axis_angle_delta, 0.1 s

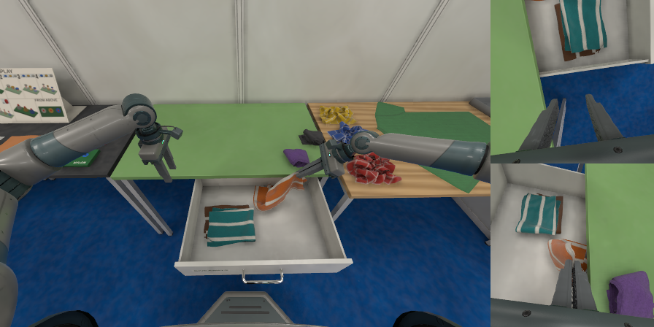R 599 -224 884, 14 58 -80, 99 -7 13, 3. L 554 277 948, 1 0 -100, -100 -2 -1, 50. Base. Head 0 48. Camera 135 0 1468, 67 0 -75, 0 -100 0

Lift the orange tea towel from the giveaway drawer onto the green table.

right position: -1.2 -0.4 4.7; rotation: -0.64 -0.04 0.77 0.3; gripper: 0.0
left position: 0.0 0.0 0.0
base: 0.0 0.0 0.0
